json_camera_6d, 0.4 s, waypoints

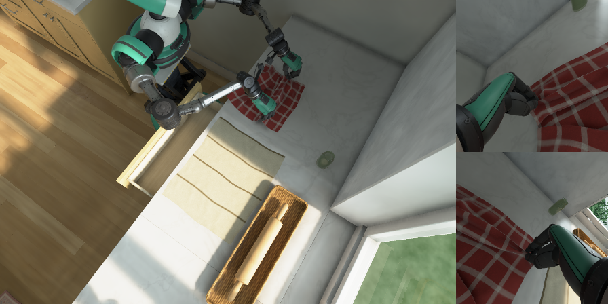R 170 -176 1246, 2 36 93, 87 45 -19, 0, tips 15 37 125, 21 51 126, 4 51 126, -13 47 122, -28 49 109. L 289 -353 1318, 3 37 93, -91 -38 18, 0, tips 15 -42 124, 21 -49 125, 4 -50 126, -13 -47 122, -28 -49 110. Base. Camera 2082, -2 -36 -93
{"right": {"position": [0.170, -0.176, 1.246], "rotation": [0.491, -0.818, 0.300, 0.871, 0.453, -0.191], "gripper": 0.000, "thumb": [0.015, 0.037, 0.125], "index": [0.021, 0.051, 0.126], "middle": [0.004, 0.051, 0.126], "ring": [-0.013, 0.047, 0.122], "little": [-0.028, 0.049, 0.109]}, "left": {"position": [0.289, -0.353, 1.318], "rotation": [-0.418, 0.849, -0.323, -0.908, -0.378, 0.180], "gripper": 0.000, "thumb": [0.015, -0.042, 0.124], "index": [0.021, -0.049, 0.125], "middle": [0.004, -0.050, 0.126], "ring": [-0.013, -0.047, 0.122], "little": [-0.028, -0.049, 0.110]}, "base": [0.000, 0.000, 0.000]}

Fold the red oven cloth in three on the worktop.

{"right": {"position": [0.170, -0.176, 1.246], "rotation": [0.491, -0.818, 0.300, 0.871, 0.453, -0.190], "gripper": 0.000, "thumb": [0.017, 0.057, 0.117], "index": [0.020, 0.040, 0.122], "middle": [0.005, 0.045, 0.123], "ring": [-0.013, 0.048, 0.122], "little": [-0.028, 0.049, 0.109]}, "left": {"position": [0.312, -0.334, 1.335], "rotation": [-0.426, 0.846, -0.321, -0.903, -0.374, 0.213], "gripper": 0.000, "thumb": [0.017, -0.057, 0.117], "index": [0.019, -0.039, 0.121], "middle": [0.004, -0.045, 0.123], "ring": [-0.013, -0.048, 0.122], "little": [-0.028, -0.050, 0.110]}, "base": [0.000, 0.000, 0.000]}
